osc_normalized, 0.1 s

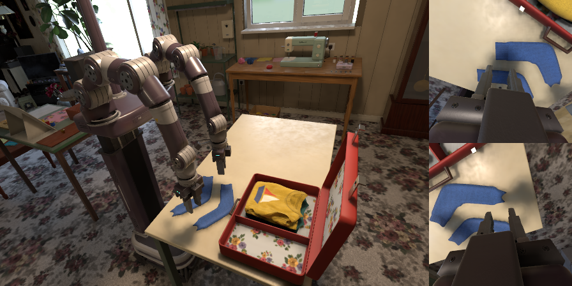R 451 -247 117, -1 0 -100, -26 -97 1, 32. L 461 -18 115, -1 0 -100, 28 -96 0, 32. Base. Camera 854 -727 770, -42 73 -54, 89 44 -11

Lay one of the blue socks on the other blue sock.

[0.010, 0.023, -0.096, 0.015, 0.001, -0.061, 0.31, 0.017, -0.003, -0.094, 0.003, 0.013, 0.035, 0.31, 0.000, 0.000, 0.000]
